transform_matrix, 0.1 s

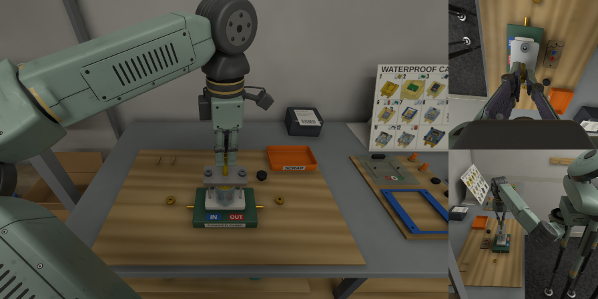R 588 -2 1060, 0 0 -100, 99 10 0, 9. Base. Head 0 39. Camera 242 0 1358, 78 0 -63, 0 -100 0
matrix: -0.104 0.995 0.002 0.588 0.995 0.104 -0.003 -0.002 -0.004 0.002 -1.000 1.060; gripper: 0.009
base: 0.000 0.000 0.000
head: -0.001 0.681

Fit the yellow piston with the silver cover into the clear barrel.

matrix: -0.103 0.995 0.003 0.588 0.995 0.104 -0.003 -0.002 -0.003 0.002 -1.000 1.053; gripper: 0.000
